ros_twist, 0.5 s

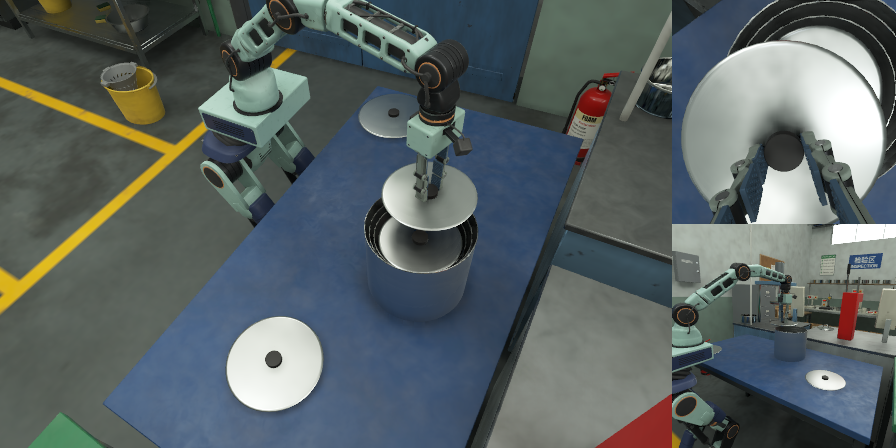R 643 -174 273, 0 0 -100, -30 -96 0, 37. Base. Camera 865 -817 971, -38 51 -77, 86 51 -9

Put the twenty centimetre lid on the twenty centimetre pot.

twist: {linear: {x: 0.009, y: -0.062, z: -0.034}, angular: {x: -0.01, y: 0.01, z: -0.10}}
gripper: {position: 0.028}
cmd_vel: {linear: {x: 0.000, y: 0.000}, angular: {z: 0.000}}
